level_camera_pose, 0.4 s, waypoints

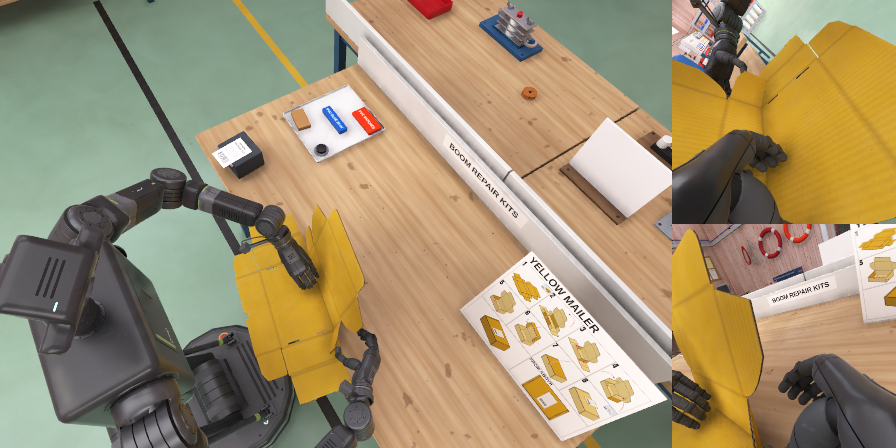R 57 1189 259, -47 51 72, 80 -9 59, 59, tips 14 6 122, 21 80 125, 4 80 125, -13 80 122, -27 83 110. L -100 1243 475, 15 99 7, -51 1 86, 76, tips 16 -2 124, 21 -92 126, 4 -93 125, -13 -94 122, -31 -90 109. Base. Camera 2060, 1 89 46, 100 -1 0
R514797315453551572580491559059t500500500i500500500m500500500r500500500l500500500 L475811369515599507449501586076t500500500i500500500m500500500r500500500l500500500 B500500500

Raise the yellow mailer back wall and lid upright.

R504790309471574561570472566053t501507502 L474815369514599507448502585061t507492501i499501500l497497498
